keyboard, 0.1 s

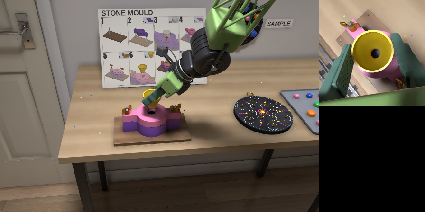R -15 473 668, -60 76 26, 40 0 92, 55. Base. Camera 605, 2 60 80, 100 -3 0

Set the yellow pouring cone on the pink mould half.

> f1 x4
